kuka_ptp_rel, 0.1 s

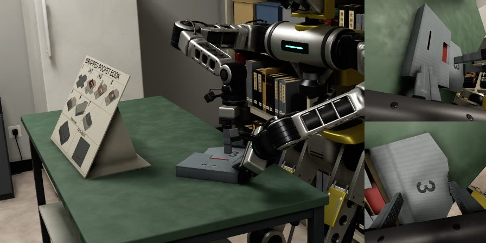R joints 99 8 -106 100 -86 73 -32, 376 34 33, 4 2 -100, -85 -53 -5, 84. L joints 85 57 -104 82 -31 59 -47, 486 196 46, 2 -81 -58, -71 -42 57, 0. Torso joints 385. Base. Camera 1334 1326 572, -50 -82 -28, -84 53 -5

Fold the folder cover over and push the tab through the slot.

R: PTP_REL {A1 0.32, A2 0.73, A3 0.02, A4 1.88, A5 -0.24, A6 -0.05, A7 1.18}
R: GRIP(43.7)
